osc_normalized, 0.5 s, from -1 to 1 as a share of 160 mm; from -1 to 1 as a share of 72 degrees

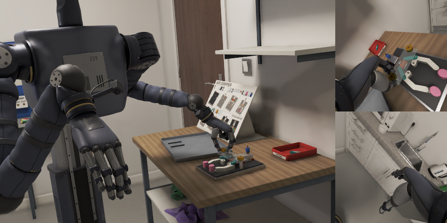R 468 -133 262, 0 0 -100, 100 0 0, 96, tips 15 -12 123, 21 106 124, 4 106 125, -13 107 122, -28 104 102. L 97 553 69, -1 0 -100, -68 -73 0, 17, tips 15 -31 124, 24 -62 125, 6 -63 125, -10 -41 57, -22 -41 51. Base. Camera 1059 -404 524, -79 57 -20, 60 80 -9

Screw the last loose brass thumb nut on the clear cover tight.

[0.000, 0.000, 0.000, 0.000, 0.000, 0.000, -1.00, 0.000, 0.000, 0.000, 0.000, 0.000, 0.000, 0.000, 0.000, 0.000, 0.000, 0.000, 0.000, 0.000, 0.000, 0.000, -0.001, 0.002, 0.000, 0.002, 0.005, -0.537, 0.96, 0.000, 0.000, 0.000, 0.000, 0.000, 0.000, 0.000, 0.000, 0.000, 0.002, -0.011, -0.005, 0.000, 0.000, 0.000, 0.000, 0.000, 0.000]
